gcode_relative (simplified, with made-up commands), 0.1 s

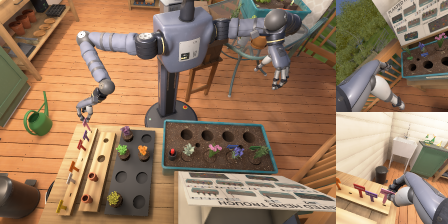R 207 -623 932, 34 -30 -89, -49 -87 11, 0, tips 15 39 124, 23 52 125, 6 52 125, -10 40 59, -21 40 53. L 485 169 1192, 0 0 -100, -100 0 0, 96, tips 15 12 123, 21 -106 124, 4 -106 125, -13 -107 122, -28 -104 102. Base. Camera 805 -456 1699, -51 26 -82, 41 91 4

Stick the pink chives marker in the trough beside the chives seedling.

T1 G91 G1 X8.4 Y3.4 Z16.0 A-0.2 B0.1 C1.2 S0.0
T1 M100 (thumb) -0.9 0.2 -0.8
